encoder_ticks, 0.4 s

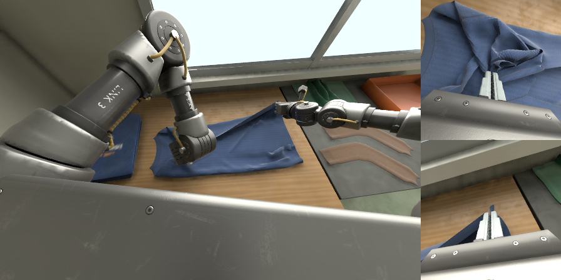R joints 81 49 -114 101 -8 -39 -75, 665 -290 77, 80 15 -59, 19 -98 0, 4. L joints 98 -14 -139 133 -73 -38 72, 387 129 34, 45 10 -89, 22 -97 0, 4. Torso joints 733. Base. Head 6 60. Camera 116 7 612, 49 5 -87, 10 -99 0
2969,2605,750,3202,1962,1606,1194,4,3162,1884,464,3565,1222,1616,2864,4,733,0,0,2048,2113,2733

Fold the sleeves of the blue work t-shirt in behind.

2868,2648,709,3251,2335,1576,935,6,3161,1884,464,3564,1222,1616,2863,6,733,0,0,2048,2112,2733
